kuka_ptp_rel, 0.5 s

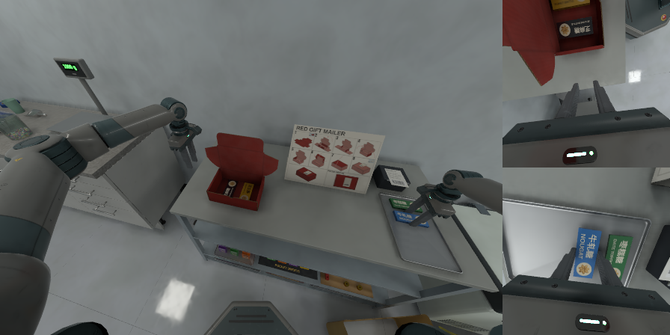R joints 51 71 -72 63 88 -67 -85, 510 -723 20, 0 0 -100, 97 -26 0, 51. L joints 80 38 -83 80 82 -89 -63, 702 275 182, 0 0 -100, -97 25 0, 36. Torso joints 792. Base. Head 0 45. Camera 137 -2 719, 70 0 -71, 0 -100 0

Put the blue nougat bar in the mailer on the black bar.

R: PTP_REL {A1 6.91, A2 5.62, A3 3.50, A4 15.53, A5 -3.36, A6 -11.71, A7 15.84}
R: GRIP(48.1)
L: PTP_REL {A1 -0.01, A2 -0.01, A3 0.00, A4 -0.07, A5 0.01, A6 0.01, A7 -0.06}
